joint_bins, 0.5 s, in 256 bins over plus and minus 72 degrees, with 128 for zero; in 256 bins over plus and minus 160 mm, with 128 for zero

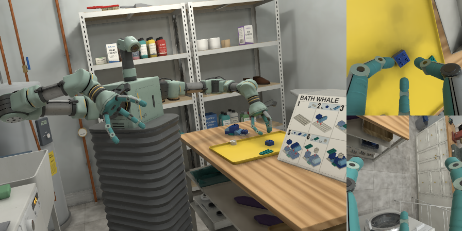R joints 71 118 -46 143 -109 65 -96, 339 -431 306, 78 1 -63, 29 -90 34, 142, tips 0 -82 147, 71 41 147, -71 41 147. L joints 79 58 -81 96 -118 74 -18, 584 299 75, 37 -27 -89, 73 -51 46, 40, tips 0 28 147, 24 -14 146, -24 -14 147. Torso joints 365. Base. Camera 943 -1197 501, -50 85 -19, 87 48 -13

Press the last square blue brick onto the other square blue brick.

128 128 128 128 128 128 128 255 128 128 128 128 128 128 128 128 128 127 126 128 126 128 127 127 72 128 128 128 128 128 128 128 128 128 128 128 128 128
